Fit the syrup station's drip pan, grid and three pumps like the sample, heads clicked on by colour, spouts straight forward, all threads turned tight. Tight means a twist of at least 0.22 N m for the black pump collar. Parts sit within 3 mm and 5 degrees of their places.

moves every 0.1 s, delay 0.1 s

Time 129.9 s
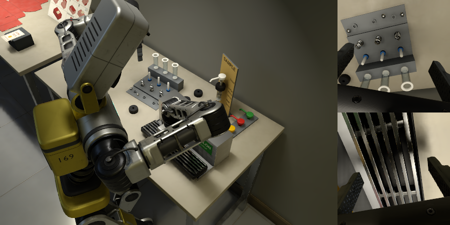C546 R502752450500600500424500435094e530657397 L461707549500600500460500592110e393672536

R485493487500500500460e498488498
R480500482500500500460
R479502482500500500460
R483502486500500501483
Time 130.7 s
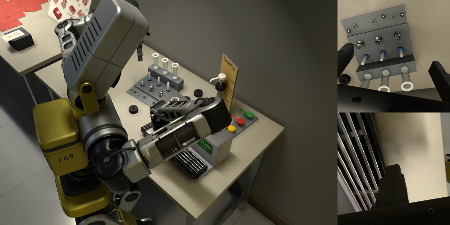C546 R492748441500600501424500435000e529651396 L461707549500600500460500592110e393672536

R500521500
R501526500
R501524501
R504515504
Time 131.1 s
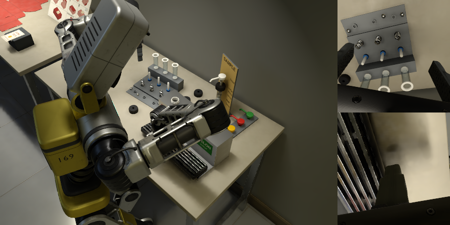C546 R492755441499600500424500435000e530656398 L461707549500600500460500592110e393672536

R508506507
R509501508
R509500507
R508500507
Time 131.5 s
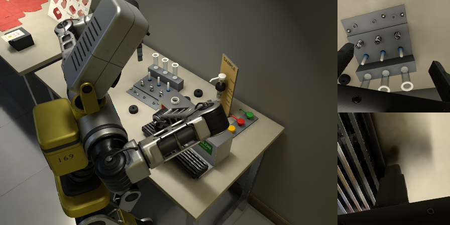C546 R494759443499600500424500435000e530659399 L461707549500600500460500592110e393672536

R509500507e499498501
R508500506
R507500505
R503499503
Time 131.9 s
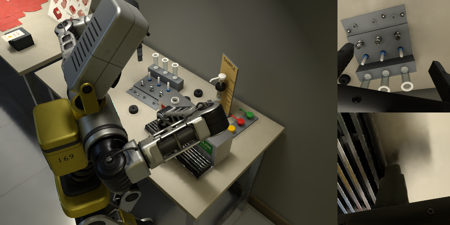C546 R498759446499600500424500435000e530659399 L461707549500600500460500592110e393672536

hold
R499500499
R497501498
hold
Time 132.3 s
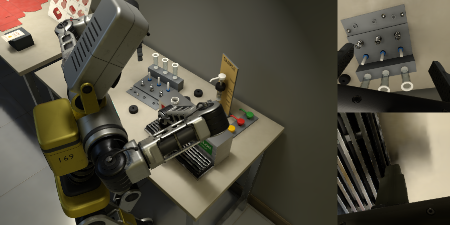C546 R498759447499600500424500435000e530659399 L461707549500600500460500592110e393672536

hold
hold
R500489499 L506507494500500500460
R501478498 L513516486500501500460
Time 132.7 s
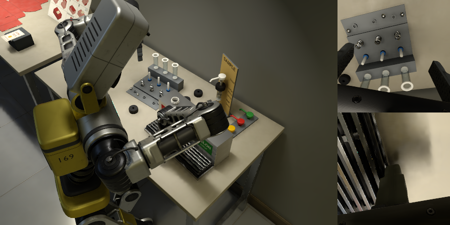C546 R498759446500600500424500435000e530659399 L461707549500600500460500592110e393672536

R507466493 L520525477500502500460
R514460487500501500540 L526531471500502500460
R523463478500500500540 L529534468500502500460
R530472470499500500534 L530535467500503499482e530487507
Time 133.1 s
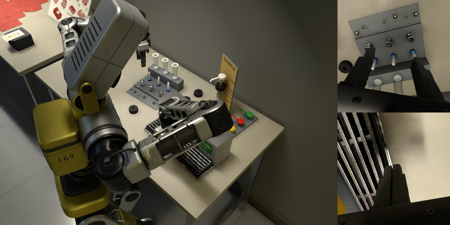C546 R501746444500600501424500435015e531651392 L469717541500600500462500593038e398668538

R535478466 L530536467e533493507
R536480465 L528538469500502499500e537496506
R536481464 L523543475500502500500e537500504
R536482464e496493449 L517547482e532506503
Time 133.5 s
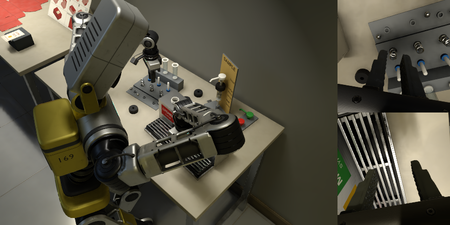C546 R515736430500600500424500435049e534644371 L481733527500600500465500594020e412664541

R535482465e494496451 L509545491499501499500e522510502
R535481465e492497454 L504538497
R536481465e492507454 L500527500
R536481465e491512456 L500516500
